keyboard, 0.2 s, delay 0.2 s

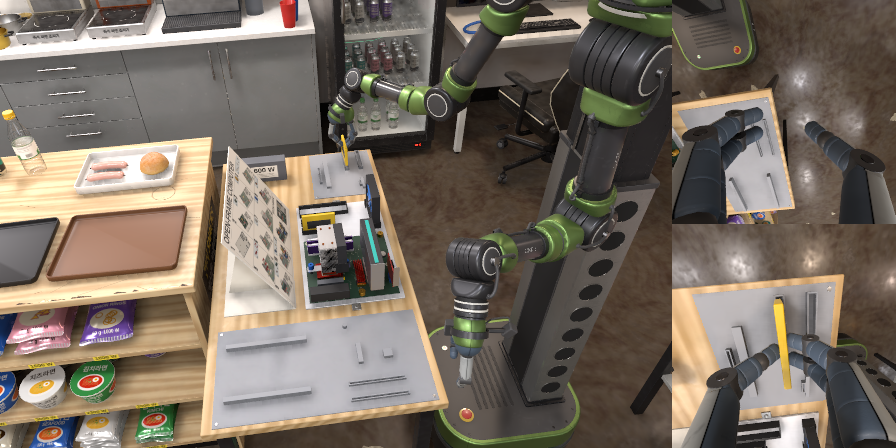R -11 981 1575, 6 100 1, 99 -6 13, 3, tips 0 -11 145, 12 10 147, -12 10 146. L 206 874 575, 0 100 0, -13 0 -99, 46, tips 0 32 145, 12 -31 146, -12 -31 147. Base. Camera 1068, -3 65 76, 100 4 0

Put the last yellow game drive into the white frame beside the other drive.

R> a11 r1 s42 q11 x3
